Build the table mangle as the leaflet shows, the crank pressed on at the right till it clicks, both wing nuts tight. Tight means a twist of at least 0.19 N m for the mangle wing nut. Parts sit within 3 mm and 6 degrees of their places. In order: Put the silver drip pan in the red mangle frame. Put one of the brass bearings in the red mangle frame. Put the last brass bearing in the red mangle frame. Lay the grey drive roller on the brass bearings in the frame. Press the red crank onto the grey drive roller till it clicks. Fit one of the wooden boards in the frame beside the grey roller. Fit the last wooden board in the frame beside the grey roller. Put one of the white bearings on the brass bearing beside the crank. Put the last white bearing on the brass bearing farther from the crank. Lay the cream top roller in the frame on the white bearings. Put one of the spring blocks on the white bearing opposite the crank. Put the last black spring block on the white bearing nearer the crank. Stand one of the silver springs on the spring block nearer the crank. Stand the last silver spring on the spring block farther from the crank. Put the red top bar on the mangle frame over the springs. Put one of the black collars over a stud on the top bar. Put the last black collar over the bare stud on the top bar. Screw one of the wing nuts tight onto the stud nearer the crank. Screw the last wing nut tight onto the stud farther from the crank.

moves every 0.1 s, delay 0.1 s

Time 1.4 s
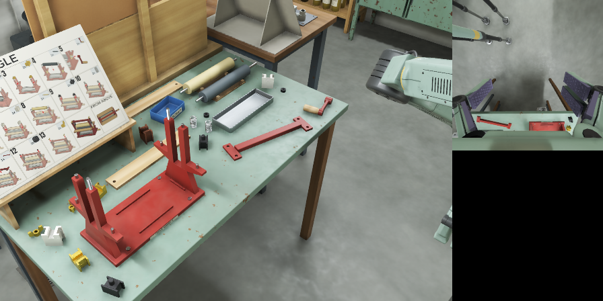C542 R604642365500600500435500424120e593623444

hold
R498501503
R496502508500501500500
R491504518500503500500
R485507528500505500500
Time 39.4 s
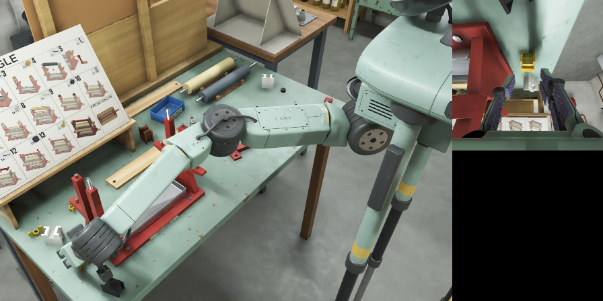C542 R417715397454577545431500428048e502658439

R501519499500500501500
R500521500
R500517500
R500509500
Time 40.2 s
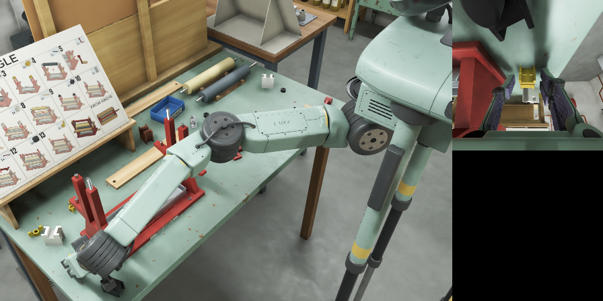C542 R417724397453576545431500428048e502662439

hold
hold
hold
hold
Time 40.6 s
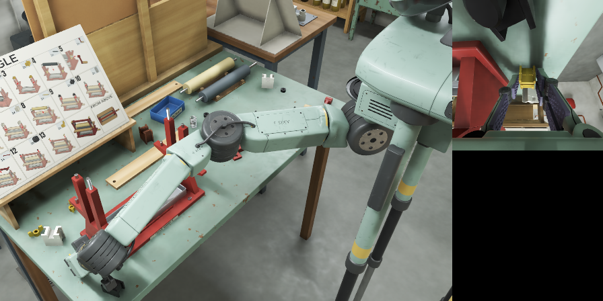C542 R417724397453576544431500427028e501662440

hold
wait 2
R500496500
R500490500
R500479500
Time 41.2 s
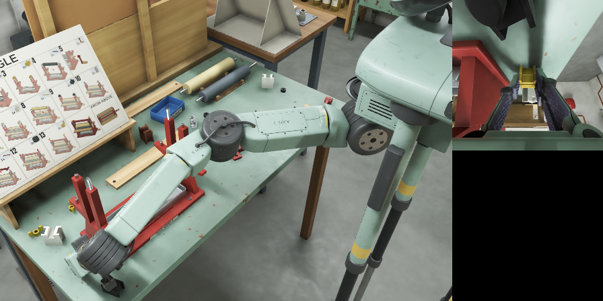C542 R417723397453576544431500427028e502661440

R501470500e500489502
R501460499
R500456500
R500454500
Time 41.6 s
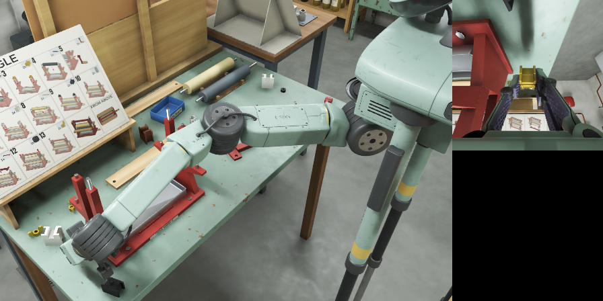C542 R418707397453576544431500427028e502655441

R500454500
R500454500
R500454500
R501455500
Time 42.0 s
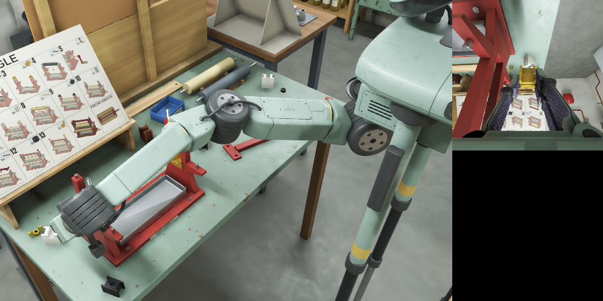C542 R418688397453577544431500427028e504646439

R502455501
R505455505
R509455510501499500500
R514456514501498500500
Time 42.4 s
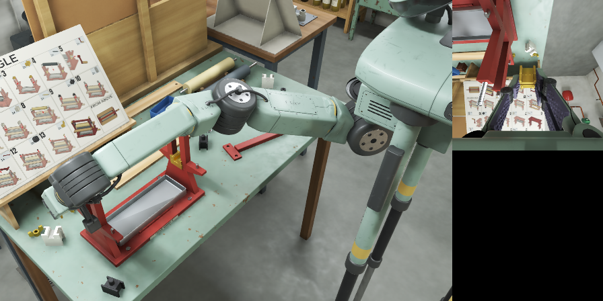C542 R420669399453576544432500427028e507636439

R516459517500497500500
R516466518500497500500
R515477516500498500500
R514491514501498500500
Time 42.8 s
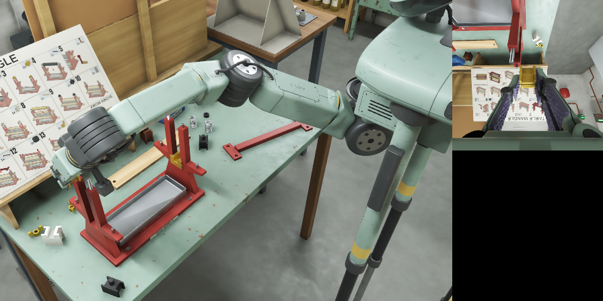C542 R426654406450576542435500424028e510627451

R512501512
R507503508500499499500
hold
hold
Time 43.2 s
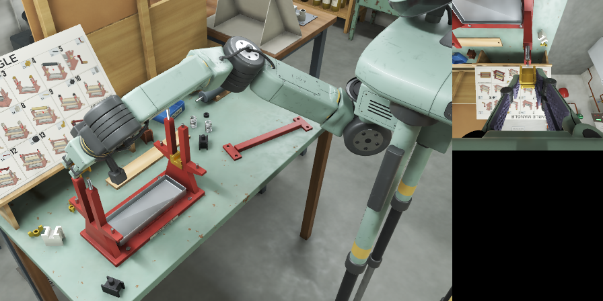C542 R429655409450576541436500423028e510625457

hold
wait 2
R499500500
hold
hold
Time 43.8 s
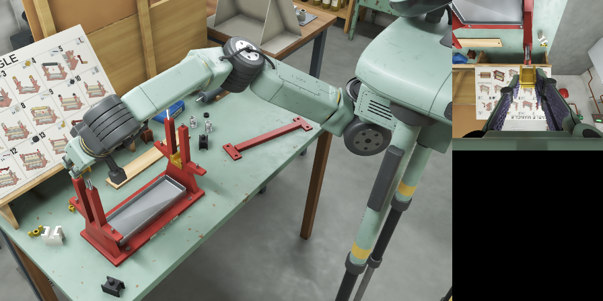C542 R429655409450576541436500423028e510625457

hold
R500502501500500501500
R500506501
R500512501
R500516501500501500500
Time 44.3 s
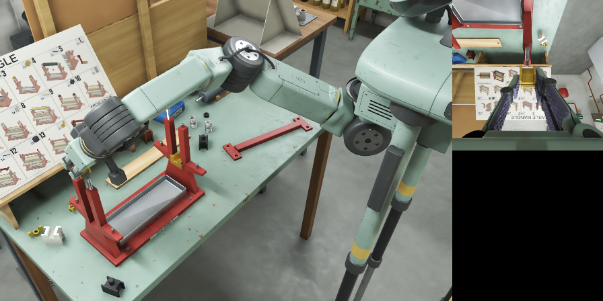C542 R429657409450576541437500423028e510626458

R500518501
R500517500
R501514500
R500512500
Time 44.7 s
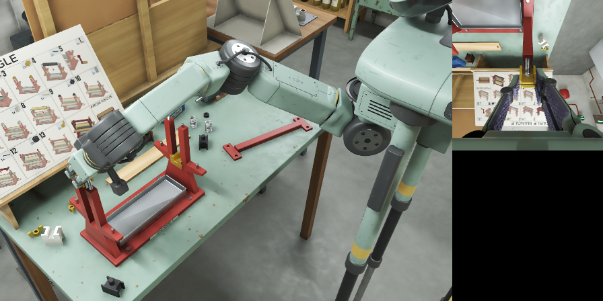C542 R429664410450576542436500423028e508629460

R500513500e495509504
R500517500e495510505
R500524500
R500527500
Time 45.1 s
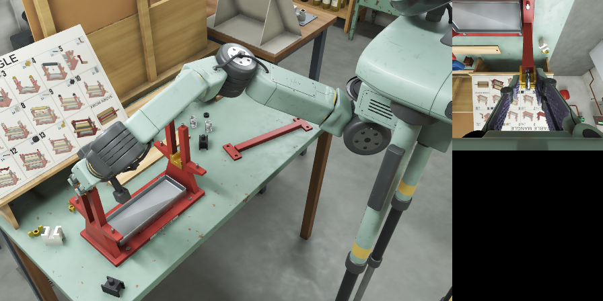C542 R429671410450576542436500423028e506632461

R500524500501500501500
R500519500502500503500
R500518500502500503500
R500522501502500502500
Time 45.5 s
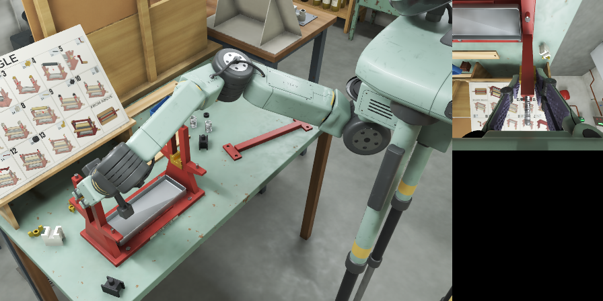C542 R429681409448574543436499423028e505636462

R500527501
R500531500
R499532500
R499529500
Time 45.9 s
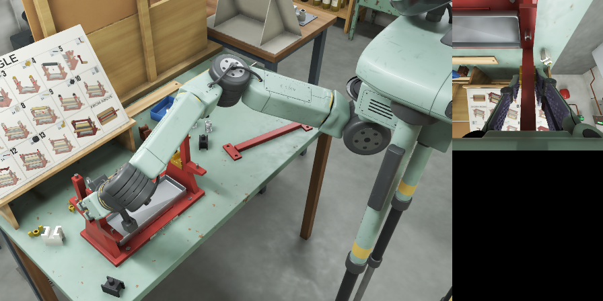C542 R429693409447573544436500423028e503641462

R500523501
R500517501
R499509501
R499505501
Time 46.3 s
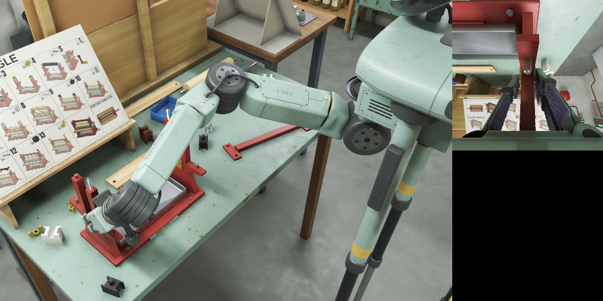C542 R429701409447573544436500423028e502645462

hold
hold
R499502501500500500510
hold
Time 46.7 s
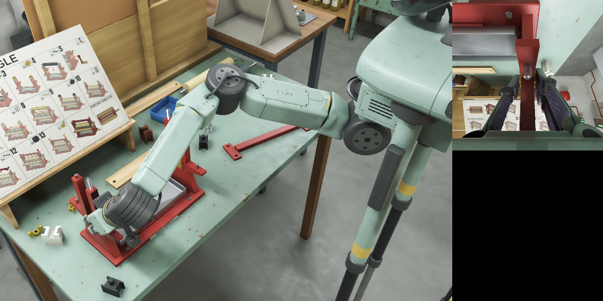C542 R429702410447573544436500423028e502645462

hold
hold
hold
hold
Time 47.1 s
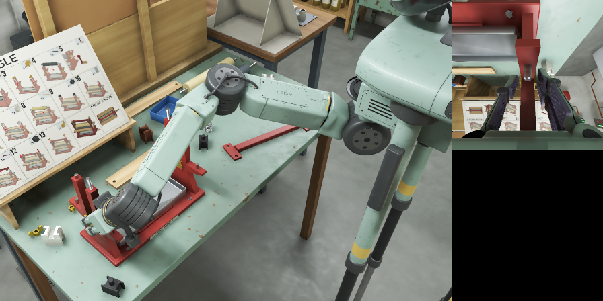C542 R429702410447573544436500423038e502645462

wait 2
R500495500
R500489500500500500527
R500479500
R500470500
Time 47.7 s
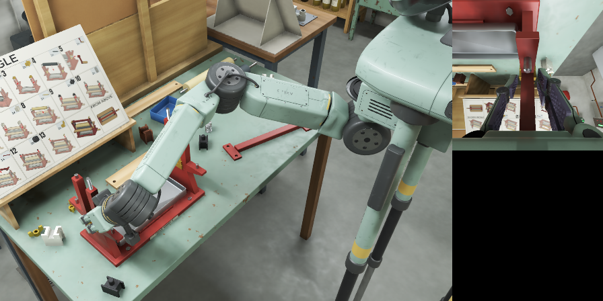C542 R429698410447573544436500423043e503643462

R500461500
R501456500
R500453500
R500454500
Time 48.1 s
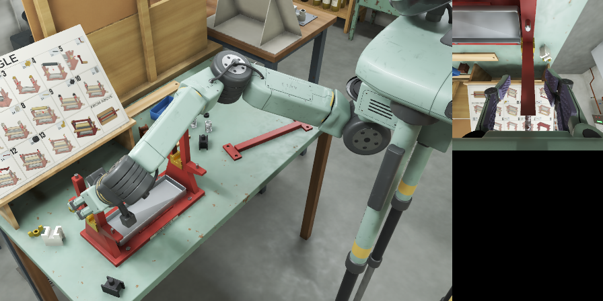C542 R429680410447573544436500423065e506634462

R500454500e507484494
R500455500
R500457502
R502460506500502500500
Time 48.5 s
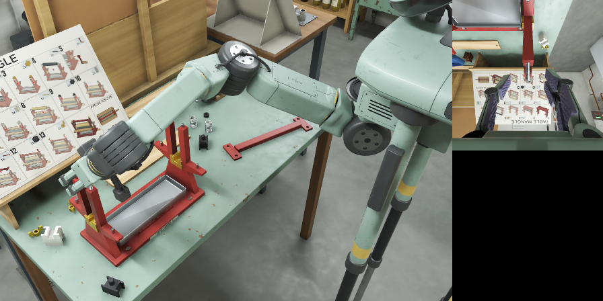C542 R429661410447573544436500423065e509627459

R504472516498504499500
R505484527497506499500
R507499539496509498500
R509508546496511498500
